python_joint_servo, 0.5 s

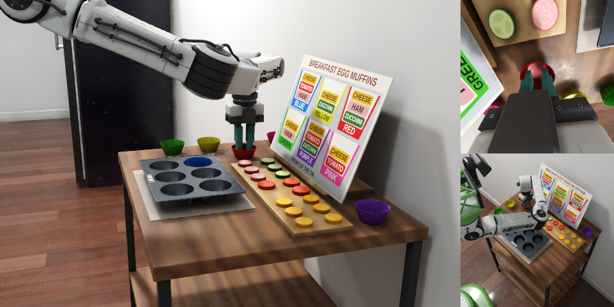R joints 10 66 -89 79 -114 87 -37, 756 294 32, 0 0 -100, -96 -28 0, 20. Torso joints 519. Base. Camera 699 -1043 442, 1 95 -31, 100 -1 0
arm.servo_j([0.178, 1.150, -1.545, 1.384, -1.987, 1.522, -0.640])
arm.gripper.move(0.020)
torso.move(0.519)
base.move(0.000, 0.000, 0.000)

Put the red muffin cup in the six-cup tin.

arm.servo_j([0.177, 1.150, -1.545, 1.383, -1.987, 1.521, -0.639])
arm.gripper.move(0.032)
